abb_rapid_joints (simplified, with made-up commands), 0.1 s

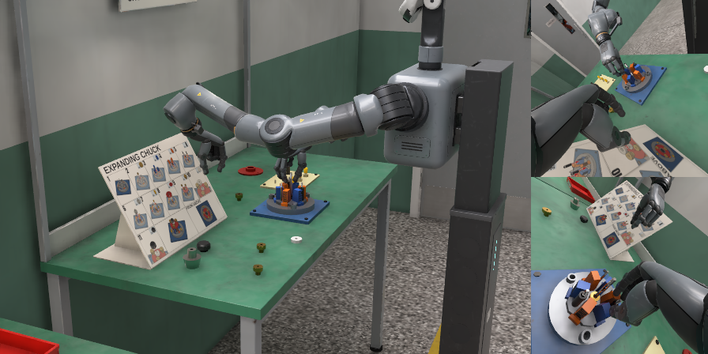R joints 35 62 -60 126 35 -47 35, 501 -70 99, 8 5 -100, 72 69 9, 18, tips 17 30 124, 25 64 125, 6 65 125, -13 40 63. L joints 62 31 -29 54 89 -101 -82, 651 166 174, 1 0 -100, 33 94 0, 16, tips 17 -24 124, 25 -69 125, 6 -44 74, -13 -40 66. Torso joints 697. Base. Camera -458 1934 813, 44 -84 -31, -89 -46 0
T_ROB_R: MoveAbsJ [34.8,61.8,-60.3,126.5,35.3,-47.1,34.8], v10, fine, tool0;
T_ROB_R: g_MoveTo 18.1;
T_ROB_R: Set_thumb [16.9,29.6,123.5];
T_ROB_R: Set_index [25.0,63.6,125.2];
T_ROB_R: Set_middle [5.6,64.8,124.5];
T_ROB_R: Set_ring [-13.1,39.8,62.9];
T_ROB_L: MoveAbsJ [62.4,31.2,-28.9,53.9,88.8,-100.6,-82.2], v10, fine, tool0;
T_ROB_L: g_MoveTo 16.0;
T_ROB_L: Set_thumb [16.6,-23.8,123.5];
T_ROB_L: Set_index [25.5,-68.6,124.7];
T_ROB_L: Set_middle [5.6,-44.0,74.5];
T_ROB_L: Set_ring [-13.1,-40.3,66.4];
Set_torso [696.5];
Set_base [0.0,0.0,0.0];

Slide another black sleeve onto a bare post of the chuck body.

T_ROB_R: MoveAbsJ [34.7,61.8,-60.3,126.4,35.3,-47.0,34.8], v10, fine, tool0;
T_ROB_R: g_MoveTo 19.1;
T_ROB_R: Set_thumb [16.8,28.1,123.9];
T_ROB_R: Set_index [25.1,64.2,125.2];
T_ROB_R: Set_middle [5.6,63.5,124.5];
T_ROB_R: Set_ring [-13.3,40.1,65.8];
T_ROB_L: MoveAbsJ [62.4,31.1,-29.0,53.8,88.8,-100.6,-82.3], v10, fine, tool0;
T_ROB_L: g_MoveTo 15.8;
T_ROB_L: Set_thumb [16.6,-23.2,123.5];
T_ROB_L: Set_index [25.1,-68.4,125.2];
T_ROB_L: Set_middle [5.6,-43.7,73.8];
T_ROB_L: Set_ring [-13.3,-40.3,66.1];
